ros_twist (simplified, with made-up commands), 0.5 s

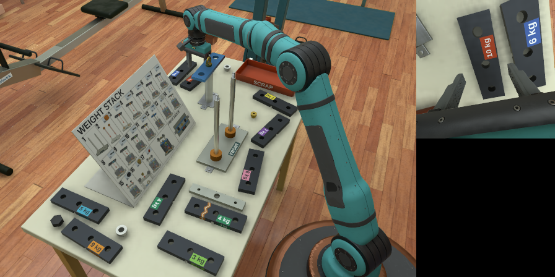R 943 233 60, 0 1 -100, 82 57 0, 74. Base. Camera -282 630 914, 67 -24 -71, -34 -94 0

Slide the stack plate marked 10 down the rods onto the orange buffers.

twist: {linear: {x: 0.000, y: -0.001, z: -0.010}, angular: {x: 0.00, y: 0.00, z: 0.00}}
gripper: {position: 0.074}
cmd_vel: {linear: {x: 0.000, y: 0.000}, angular: {z: 0.000}}
